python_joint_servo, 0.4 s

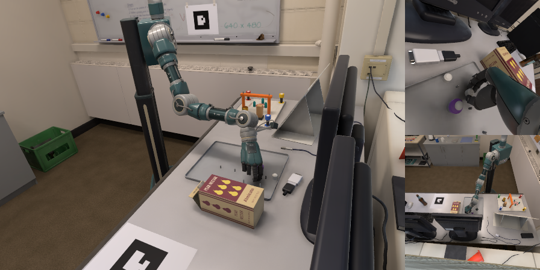R joints 13 33 34 62 -12 -71 57, 382 -689 758, 0 0 -100, -7 -100 0, 12, tips 15 33 124, 24 61 126, 6 60 125, -9 40 61, -21 39 55. Torso joints 726. Base. Camera 174 -1490 1420, 2 87 -49, 99 -8 -10
arm.servo_j([0.230, 0.576, 0.593, 1.088, -0.218, -1.232, 0.991])
arm.gripper.move(0.012)
arm.move_thumb(0.015, 0.033, 0.124)
arm.move_index(0.024, 0.061, 0.126)
arm.move_middle(0.006, 0.060, 0.125)
arm.move_ring(-0.009, 0.040, 0.061)
arm.move_little(-0.021, 0.039, 0.055)
torso.move(0.726)
base.move(0.000, 0.000, 0.000)

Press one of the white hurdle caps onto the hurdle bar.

arm.servo_j([0.229, 0.576, 0.595, 1.110, -0.216, -1.253, 0.985])
arm.gripper.move(0.000)
arm.move_thumb(0.016, 0.046, 0.120)
arm.move_index(0.022, 0.053, 0.123)
arm.move_middle(0.006, 0.054, 0.123)
arm.move_ring(-0.009, 0.040, 0.058)
arm.move_little(-0.021, 0.040, 0.052)
